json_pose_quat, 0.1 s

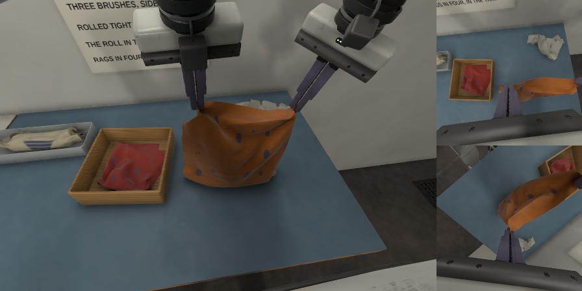R 453 -245 255, 22 9 -97, 74 64 23, 3. L 461 -27 283, 28 -1 -96, 1 -100 2, 2. Base. Head -10 50. Camera 146 -14 519, 63 -11 -77, -18 -98 0
{"right": {"position": [0.453, -0.245, 0.255], "rotation": [0.081, 0.417, 0.901, 0.089], "gripper": 0.003}, "left": {"position": [0.461, -0.027, 0.283], "rotation": [0.008, 0.990, 0.007, 0.139], "gripper": 0.002}, "base": [0.000, 0.000, 0.000], "head": [-0.177, 0.871]}

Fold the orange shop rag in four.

{"right": {"position": [0.431, -0.244, 0.240], "rotation": [0.060, 0.417, 0.903, 0.082], "gripper": 0.004}, "left": {"position": [0.440, -0.026, 0.266], "rotation": [0.005, 0.994, 0.007, 0.113], "gripper": 0.004}, "head": [-0.179, 0.871]}
